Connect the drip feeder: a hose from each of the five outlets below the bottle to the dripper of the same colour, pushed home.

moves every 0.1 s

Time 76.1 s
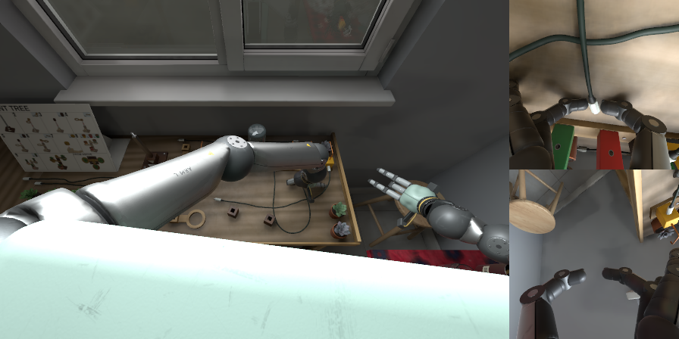C561 R623653319523570567411486544021t500480629i523603629m500519631r477598633e643553220 L546699345501596528400503492014t500517628i523397629m500485630r477398629e484591307

L499504499m500505500
hold
Lt500498502m500502501
Lt500496498i500503503m500510495r500502502
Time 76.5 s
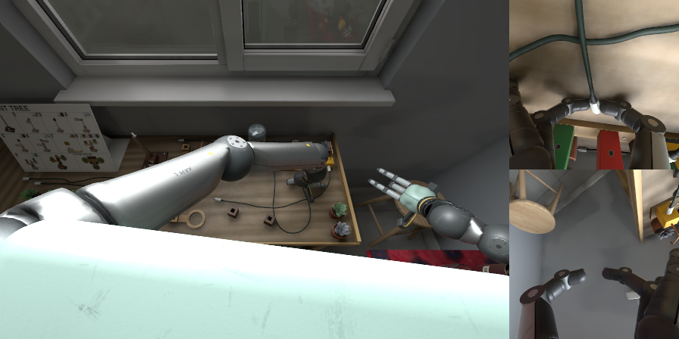C561 R623653319523570567411486544021t500480629i523603629m500519631r477598633e643553220 L546699345501596528400503492011t500516628i523397629m500488630r477398629e484591307

Lt500489494i500506505m500520487r500504504
Lt500483489m500527478r500506505
Li500506505m500524481r500506505
Lt500482490i500506505m500525482r500506505
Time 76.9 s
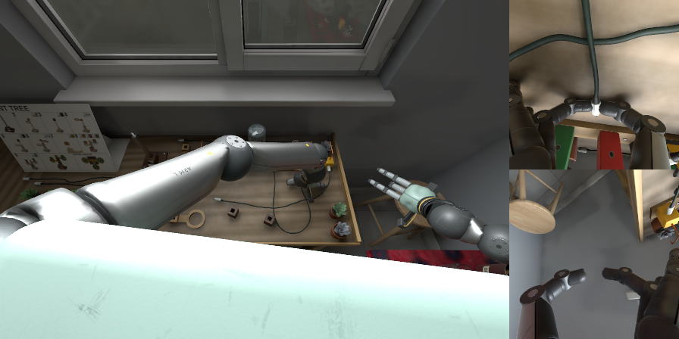C561 R623653318523570567411486544021t500480629i523603629m500519631r477598633e643553219 L546699345502596528400504492006t500515626i523398630m500491628r477404634e484591307

Lr500506505
Li500506505r500507505
Li500506505
hold
Lr500504502
